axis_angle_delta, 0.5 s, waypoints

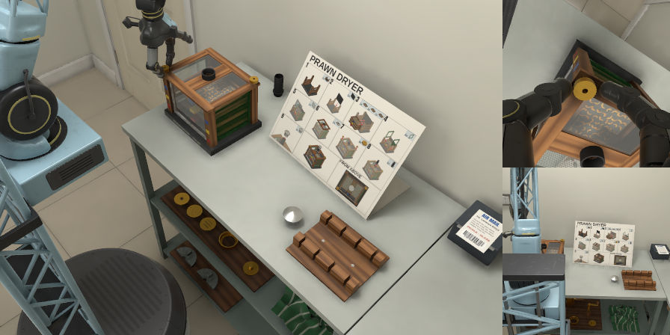R 527 126 201, 7 4 -100, 90 43 8, 32, tips 0 -29 176, 30 124 157, 0 27 178, -30 124 157. Camera -138 -921 1066, 47 48 -74, 71 -71 0

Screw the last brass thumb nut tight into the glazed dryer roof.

position: 0.0 -0.1 0.0; rotation: -1.00 0.01 0.00 0.7; gripper: 0.8; thumb: 0.0 1.5 -0.3; index: 0.0 -0.3 0.3; middle: 0.0 -2.0 -0.5; ring: 0.0 -0.3 0.3
